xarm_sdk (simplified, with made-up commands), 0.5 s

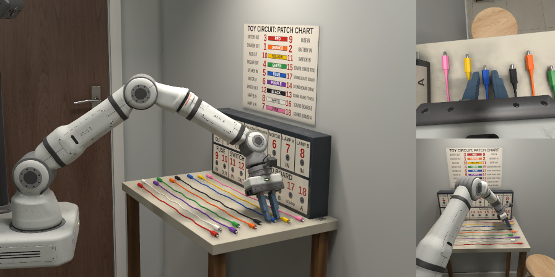R 750 -151 15, 17 -47 -87, -94 -34 0, 21. Base. Camera 327 -1771 592, 14 97 -20, 99 -14 1
arm.set_servo_cartesian([750.1, -151.3, 15.4, 179.9, -29.8, -69.9])
arm.set_gripper_position(164)
base.move(0.0, 0.0, 0.0)

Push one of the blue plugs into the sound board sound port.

arm.set_servo_cartesian([750.3, -151.2, 10.1, 179.4, -29.6, -69.7])
arm.set_gripper_position(2)
base.move(0.1, 0.0, 0.0)
